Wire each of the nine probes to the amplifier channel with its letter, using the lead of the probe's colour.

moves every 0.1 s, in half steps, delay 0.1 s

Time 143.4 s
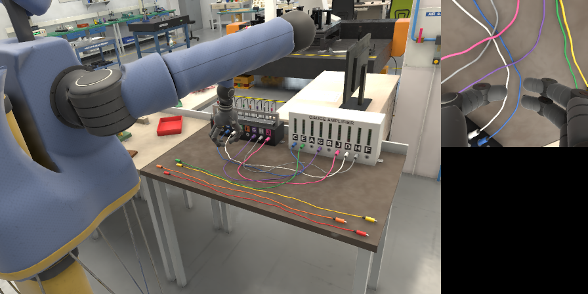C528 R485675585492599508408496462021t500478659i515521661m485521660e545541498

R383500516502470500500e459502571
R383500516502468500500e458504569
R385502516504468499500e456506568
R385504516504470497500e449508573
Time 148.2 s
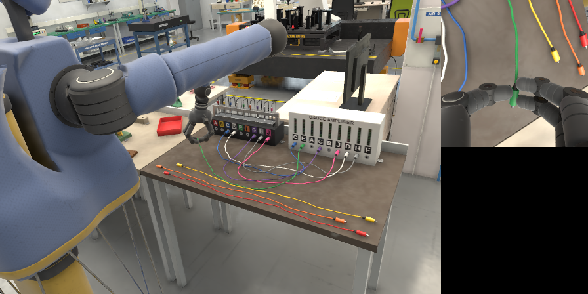C528 R461676600480598501405481476004t500486659i515511660m485514661e534549517

R576496533499538496500
R576498531499538496500
R576498531502538498500t500512492i500491495m500488494e515510479
R576496531502540498500e513508482
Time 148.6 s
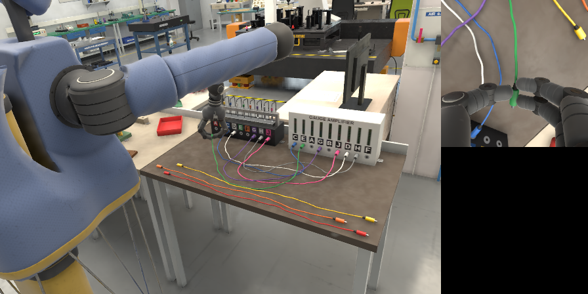C528 R478676607483598506402483504004t500486659i515511660m485514661e538551512

R576496531499538496500t500513491m500487493e507508491
R574498531499538496500e503512495
R572500533499538496500t500514491i500490494m500486493
R564514536499536496500
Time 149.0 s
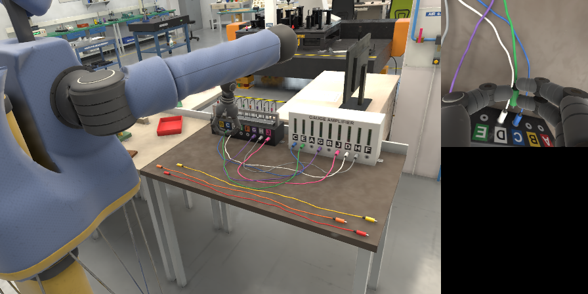C528 R495676614487599510406485532004t500486659i515511660m485514661e539553510

R554534536499532496500t500515490i500489494m500485492
R537544533502524498500
R522542527502518498500
R508524513502510498500t500516489i500488493m500484491
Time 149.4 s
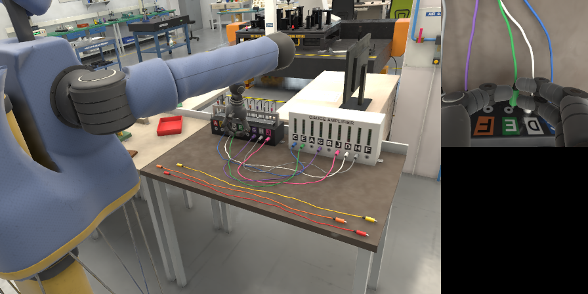C528 R504685622490599511414486549004t500486659i515511660m485514661e537560513

hold
Rt500517488i500488492
hold
R498498502
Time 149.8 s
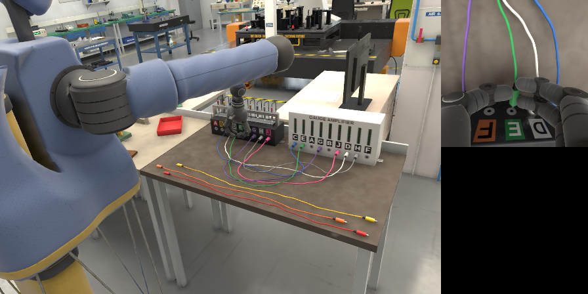C528 R505686622491599512415486550004t500486659i515511660m485514661e537561513

R501504508498504500500t500518487i500486492m500483490
R502508514496506503500
R504504515496504501500t500520487i500485491m500481490
R504500512498502500500e487502518
